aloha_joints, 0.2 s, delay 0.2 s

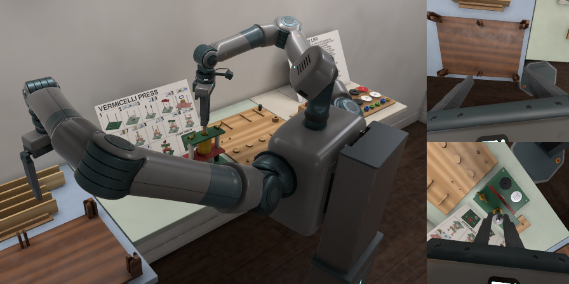R joints 114 31 -105 109 -71 82 -133, 548 -119 225, 0 0 -100, -45 89 0, 27. L joints -16 123 21 97 122 -87 17, 501 520 340, 0 0 -100, 0 -100 0, 128. Torso joints 677. Base. Camera -373 969 1080, 52 -65 -56, -77 -64 3
[-0.278, 2.150, 0.358, 1.697, 2.124, -1.527, 0.302, 1.00, 1.996, 0.544, -1.830, 1.906, -1.237, 1.425, -2.323, 0.21, 0.677, 0.000, 0.000, 0.000]

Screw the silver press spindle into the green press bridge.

[-0.277, 2.150, 0.358, 1.697, 2.124, -1.528, 0.302, 1.00, 2.083, 0.521, -1.953, 1.914, -1.185, 1.327, -1.344, 0.11, 0.677, 0.000, 0.000, 0.000]
